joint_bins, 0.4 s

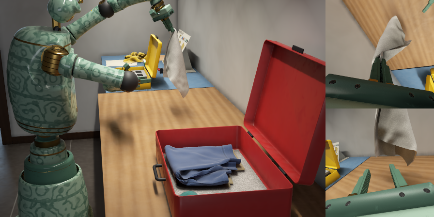R joints 84 13 -108 114 7 -94 -50, 518 81 186, 89 44 -8, 44 -90 0, 48. L joints 134 9 -102 55 132 -100 118, 655 74 437, 47 -2 -88, -58 75 -33, 3. Torso joints 270. Base. Camera 165 -2096 731, 19 93 -30, 98 -20 -2

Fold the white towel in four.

133 103 134 84 136 143 126 118 128 128 128 128 128 128 128 0 128 128 128 128
